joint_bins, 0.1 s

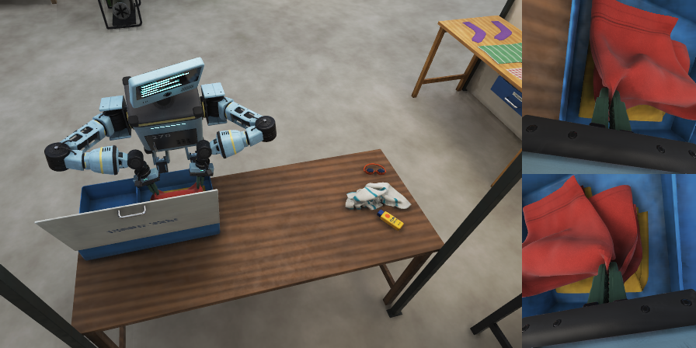R joints 128 45 -105 135 -104 67 -85, 399 -116 139, 23 23 -95, 1 -97 -23, 3. L joints 125 41 -102 133 -105 68 -85, 404 95 137, 23 -23 -95, -4 -97 23, 4. Torso joints 399. Base. Camera 1534 76 1488, -63 19 -75, 25 97 3

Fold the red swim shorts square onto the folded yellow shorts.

125 127 126 131 121 129 133 3 126 127 125 131 122 128 133 3 129 128 128 128
